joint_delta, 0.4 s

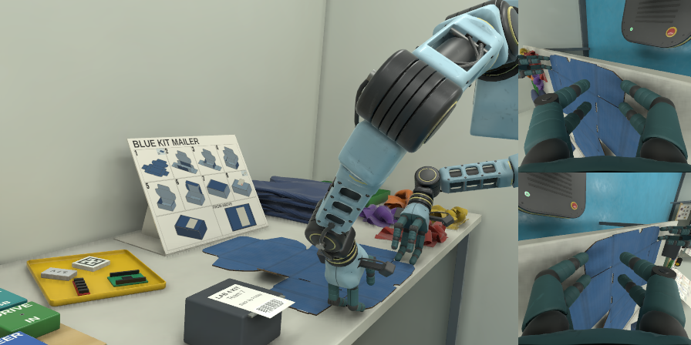R joints -8 40 -26 103 78 -66 -85, 307 -124 33, -10 70 -71, -10 70 70, 41, tips 19 -29 131, 19 28 131, -19 28 131, -19 -29 131. L joints -18 72 -38 113 106 -29 -90, 258 197 33, 10 -69 -71, -10 71 -70, 40, tips 18 29 131, 19 -27 131, -19 -28 131, -19 29 131. Torso joints 790. Base. Camera -199 1068 392, 63 -76 -15, -76 -64 6

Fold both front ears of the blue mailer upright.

R495509505530501496523499t500501500i500500500m500500500r500501500 L496522504530500510520499t501499500i500500500m500500500r500498500 B500500500
